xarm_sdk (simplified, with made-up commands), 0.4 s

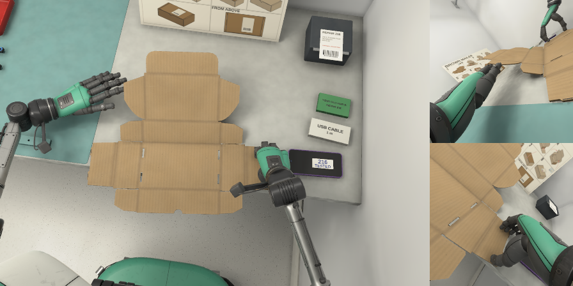R 461 -246 817, 0 0 -100, 98 22 0, 67, tips 14 8 124, 22 89 125, 4 91 125, -13 90 122, -28 90 109. L 583 199 809, 33 -54 -77, -42 65 -63, 29, tips 55 -104 75, 27 -143 96, 5 -153 102, -18 -145 97, -39 -121 88. Base. Camera 148 -140 1829, 34 2 -94, 14 -99 3
right.set_servo_cartesian([460.9, -246.0, 817.3, 179.8, 0.2, 102.7])
right.set_gripper_position(596)
right.move_thumb(14.1, 7.8, 124.5)
right.move_index(21.5, 89.5, 125.2)
right.move_middle(4.0, 90.6, 125.1)
right.move_ring(-12.9, 90.2, 121.8)
right.move_little(-27.5, 90.3, 108.8)
left.set_servo_cartesian([583.5, 198.6, 808.8, -140.7, -0.5, -147.5])
left.set_gripper_position(261)
left.move_thumb(55.3, -103.8, 74.8)
left.move_index(27.1, -143.4, 96.5)
left.move_middle(4.6, -153.2, 102.0)
left.move_ring(-17.8, -144.7, 97.2)
left.move_little(-39.3, -120.6, 88.3)
base.move(0.0, 0.0, 0.0)

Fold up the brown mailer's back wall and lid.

right.set_servo_cartesian([454.1, -246.4, 803.0, 180.0, 0.1, 102.6])
right.set_gripper_position(653)
right.move_thumb(16.3, 0.5, 124.4)
right.move_index(21.6, 89.3, 125.2)
right.move_middle(4.1, 89.8, 125.3)
right.move_ring(-13.0, 90.6, 121.6)
right.move_little(-27.9, 91.6, 108.0)
left.set_servo_cartesian([583.5, 198.5, 808.7, -140.8, -0.5, -147.5])
left.move_thumb(55.4, -104.2, 75.0)
left.move_index(27.3, -143.5, 96.1)
left.move_middle(4.3, -153.5, 101.7)
left.move_ring(-17.9, -144.8, 97.1)
left.move_little(-39.9, -122.9, 85.1)
